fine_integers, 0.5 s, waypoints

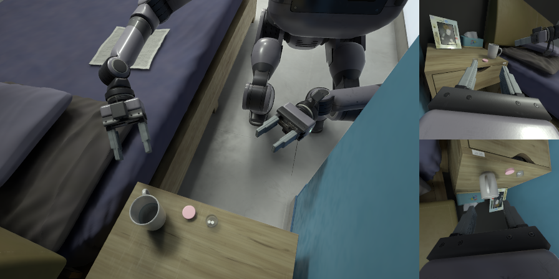R 585 -442 132, 79 40 -45, -45 89 0, 61. L 466 -123 86, 75 -67 4, -67 -75 -1, 50. Camera 806 -164 600, -51 -18 -84, -21 97 -8
58536,-44151,13214,-4776,19991,2936,6052,46602,-12340,8568,17524,-6756,18356,5043

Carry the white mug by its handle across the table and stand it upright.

done
